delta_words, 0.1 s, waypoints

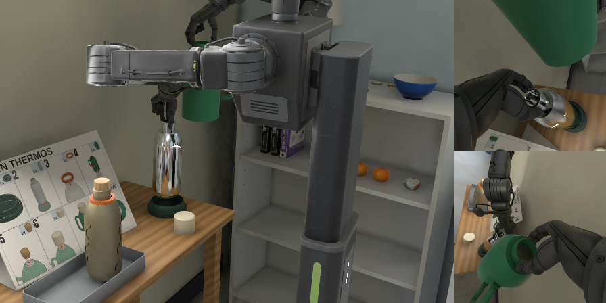R -60 325 1788, 0 100 0, -93 0 -36, 45, tips 13 9 105, 20 67 105, 5 66 105, -9 36 47, -18 35 43. L -152 545 1689, 0 100 -1, 36 -1 -93, 34, tips 13 -15 104, 20 -63 105, 5 -62 105, -9 -35 47, -18 -35 43. Base. Camera 828, 1 35 94, 100 -4 0

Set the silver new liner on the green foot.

R up 1 tipaway 0 close 16t504541486i498478495m500478492r500499500l501499501 L down 17 away 1 tipaway 0 close 14t503468489i498517496m500517494r500500500l500501501 B501500500
